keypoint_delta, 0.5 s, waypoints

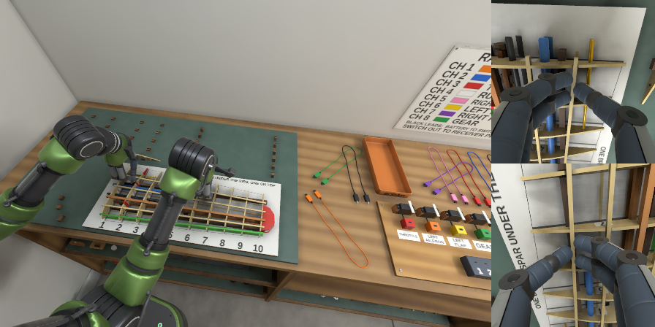R -95 590 354, -3 100 -5, -14 -5 -99, 1, tips 0 -9 145, 12 9 147, -12 8 146. L -341 588 403, -3 100 -5, 19 6 98, 0, tips 0 9 145, 12 -8 147, -12 -8 147. Base. Camera 650, 3 79 62, 100 -4 0

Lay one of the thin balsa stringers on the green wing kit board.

R500488501498500494500501503t500504498i500496499m500497499 L500489500500499495502500504t500495498i500505498m500505498 B500500500
